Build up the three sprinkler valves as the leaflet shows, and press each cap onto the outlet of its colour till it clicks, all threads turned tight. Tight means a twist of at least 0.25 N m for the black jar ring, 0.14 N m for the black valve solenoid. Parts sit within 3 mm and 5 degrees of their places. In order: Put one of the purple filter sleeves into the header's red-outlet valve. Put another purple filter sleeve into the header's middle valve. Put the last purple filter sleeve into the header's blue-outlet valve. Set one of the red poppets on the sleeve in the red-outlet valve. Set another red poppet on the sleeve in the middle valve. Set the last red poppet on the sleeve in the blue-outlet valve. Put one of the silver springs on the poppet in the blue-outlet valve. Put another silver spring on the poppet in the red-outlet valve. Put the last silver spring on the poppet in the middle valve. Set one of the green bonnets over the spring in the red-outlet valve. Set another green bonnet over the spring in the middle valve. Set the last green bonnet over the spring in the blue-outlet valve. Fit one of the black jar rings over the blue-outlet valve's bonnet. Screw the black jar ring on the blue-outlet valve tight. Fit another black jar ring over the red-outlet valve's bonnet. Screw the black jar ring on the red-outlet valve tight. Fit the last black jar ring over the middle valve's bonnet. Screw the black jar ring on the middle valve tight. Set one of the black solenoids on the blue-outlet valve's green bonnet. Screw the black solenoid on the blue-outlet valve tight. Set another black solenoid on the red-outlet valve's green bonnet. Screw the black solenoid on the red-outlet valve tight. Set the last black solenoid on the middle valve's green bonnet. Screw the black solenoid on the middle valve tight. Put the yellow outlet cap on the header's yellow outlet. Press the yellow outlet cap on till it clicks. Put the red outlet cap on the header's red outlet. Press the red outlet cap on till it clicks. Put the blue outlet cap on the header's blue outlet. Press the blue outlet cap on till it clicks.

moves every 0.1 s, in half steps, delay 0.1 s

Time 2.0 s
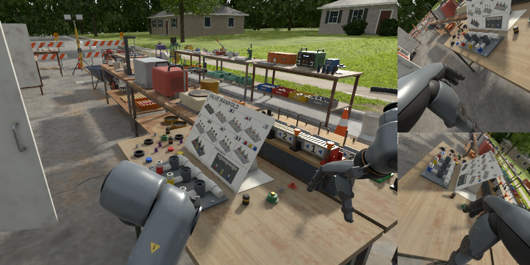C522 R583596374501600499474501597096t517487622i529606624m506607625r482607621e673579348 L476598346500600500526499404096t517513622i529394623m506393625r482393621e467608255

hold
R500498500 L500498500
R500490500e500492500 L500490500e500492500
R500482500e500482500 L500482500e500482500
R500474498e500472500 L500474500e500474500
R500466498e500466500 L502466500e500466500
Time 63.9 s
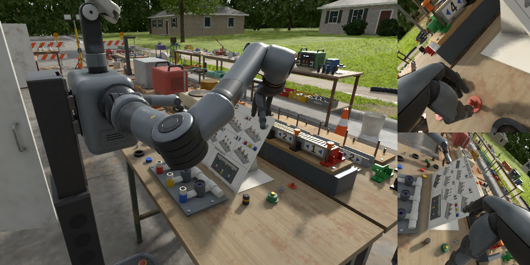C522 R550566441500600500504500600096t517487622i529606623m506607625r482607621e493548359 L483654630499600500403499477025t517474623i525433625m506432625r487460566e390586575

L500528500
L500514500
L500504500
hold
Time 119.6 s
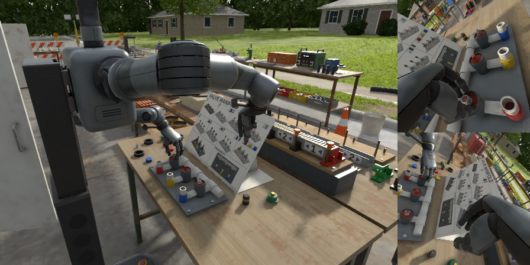C522 R541587454499600500489500599025t517526624i525567624m506567625r487540566e495514363 L467641518500600500409500540030t517476623i526429625m506430624r487460564e358594530

L496478501500504500500r500500502
L489462504500508500500
L461464518500516500500
L431474532500524500500e444452537
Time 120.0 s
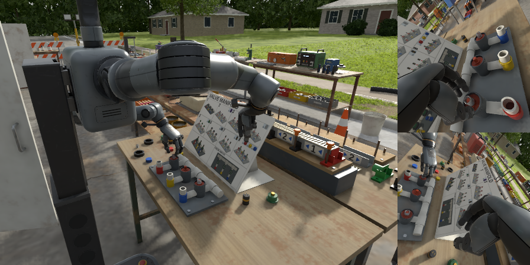C522 R542587454499600500489500599025t517526624i525567624m506567625r487540566e495514363 L465635519500600500410500544031t517476624i526429625m506430624r487460566e355590535

L416484540500530500500e435436541
L411492547500532500500e435422545
L414494551500528500500e440418536
L419494554498520502500e443424519
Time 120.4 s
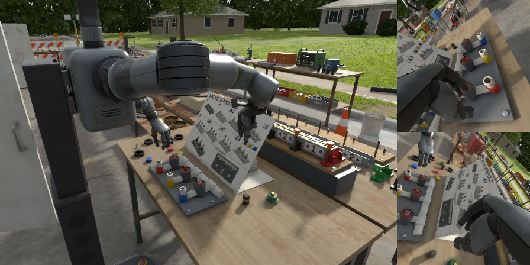C522 R541587454499600500489500599025t517526624i525567624m506567625r487540566e495514363 L446632529501600500422500563031t517476624i526429625m506430624r487460566e340574543

L422494562498500502500e441432491
L425494565500480502500e438440465
L428494569500468502500e443452448
L433496576500458502500
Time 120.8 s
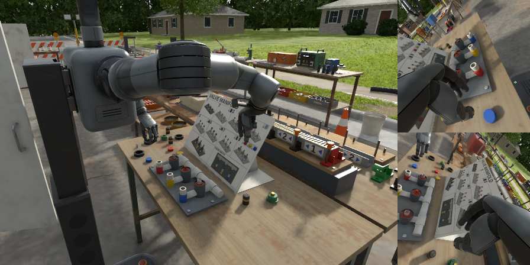C522 R541587454499600500489500599025t517526624i525567624m506567625r487540566e495514363 L429631542500600500419500559031t517476624i526429625m506430624r487460566e327561537

L440498583500450502500
L445502586500444500500
L449508587500440500500
L449514587500438502500
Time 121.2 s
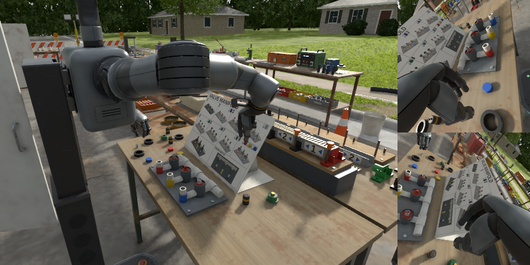C522 R541587454499600500489500599025t517526624i525567624m506567625r487540566e495514363 L416631561500600499403501523031t517476624i526429625m506430624r487460566e321558523

L451526583500436502500
L455538576502438502500
L467550561502442500500
L479556541502448500500
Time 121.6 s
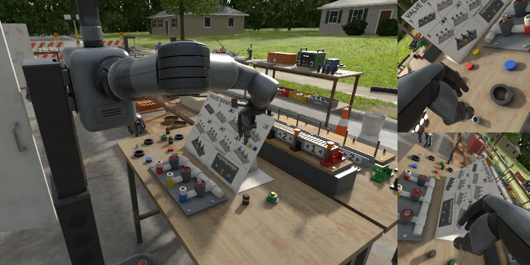C522 R541587454499600500489500599025t517526624i525567624m506567625r487540566e495514363 L406637578500600499403500476031t517476624i526429625m506430624r487460566e323565514

L490552520500454502500
L498542509500462502500
L502526502502480500500
hold
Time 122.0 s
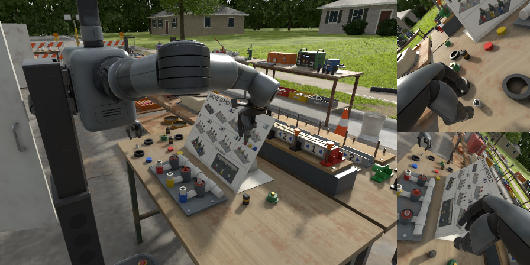C522 R541587454499600500489500599025t517526624i525567624m506567625r487540566e495514363 L403647583500600499415499447031t517476624i526429625m506430624r487460566e329575505

hold
L502500500500500500500
hold
L502500500500504500500
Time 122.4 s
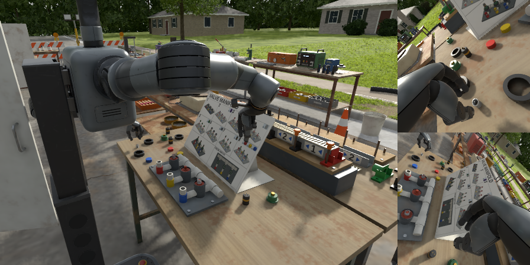C522 R541587454499600500489500599025t517526624i525567624m506567625r487540566e495514363 L403648582500600500416500446031t517476624i526429625m506430624r487460566e330575504

L500498500500518500500e487486527
L500500500500536500500
L500500500500552500500
L500500500500562500500e479446592
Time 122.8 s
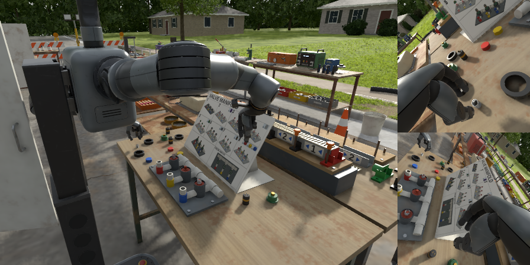C522 R541587453499600500489500599025t517526624i525567624m506567625r487540566e495514363 L403648582500600500407500464031t517476624i526429625m506430624r487460566e325568516

L500500500500566500500
L502498500500564500500
L504498499500556500500
L502498500498546500500
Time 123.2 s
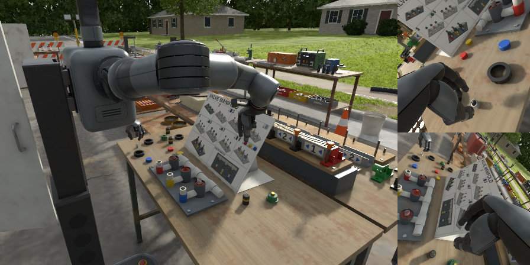C522 R541587454499600500489500599025t517526624i525567624m506567625r487540566e495514363 L403648583499600501401499511031t517476624i526429625m506430624r487460566e325561532

L500498500498526498500
hold
L498502500500500500500
hold
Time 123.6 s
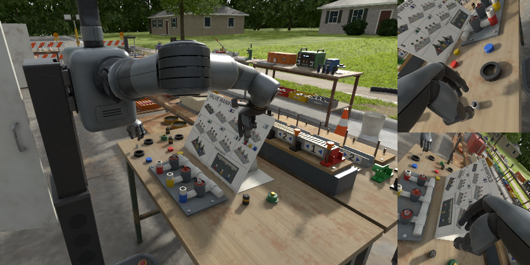C522 R541587454499600500489500599025t517526624i525567624m506567625r487540566e495514363 L403648583500600500404500527031t517476624i526429625m506430624r487460566e326561535

L500502498
L504516499
L504534501
L504540501
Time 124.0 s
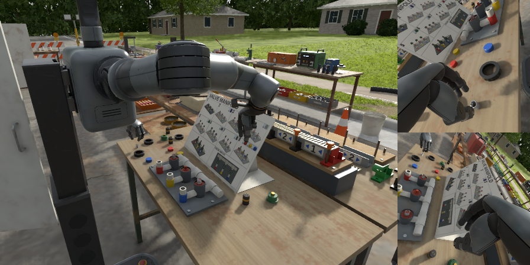C522 R541587454499600500489500599025t517526624i525567624m506567625r487540566e495514363 L404650582500600500404500527031t517476624i526429625m506430624r487460566e328563535

L502542500498500502500
L502536500
L500526500500502500500
L500514500
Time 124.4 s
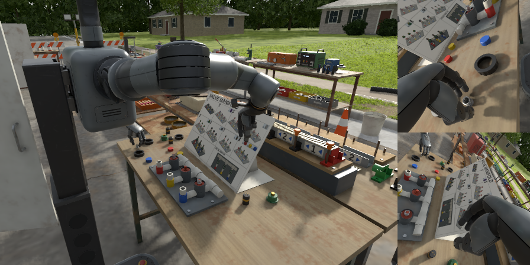C522 R541587454499600500489500599025t517526624i525567624m506567625r487540566e495514363 L404659582499600499404499527031t517476624i526429625m506430624r487460566e331567536

hold
hold
hold
L500496500
hold
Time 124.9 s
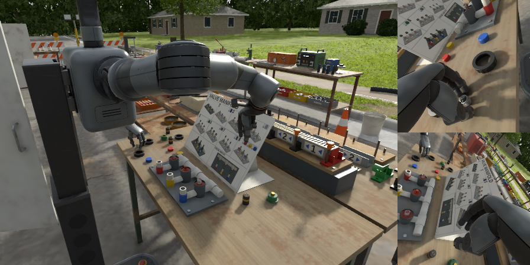C522 R541587454499600500489500599025t517526624i525567624m506567625r487540566e495514363 L404660582499600499404499528031t517476624i526429625m506430624r487460566e331568536

L498498498
L498498498
hold
hold
